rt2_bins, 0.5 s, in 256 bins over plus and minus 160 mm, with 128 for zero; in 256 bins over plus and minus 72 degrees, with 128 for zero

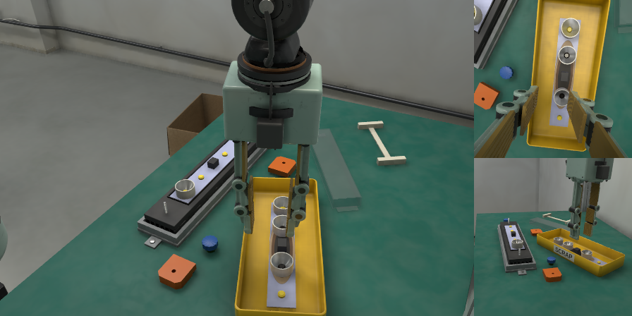R 220 -689 105, 0 2 -100, 37 -93 -2, 51. Camera -242 -914 578, 70 42 -57, 49 -87 -4

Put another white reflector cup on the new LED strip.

0 124 110 108 128 128 131 181
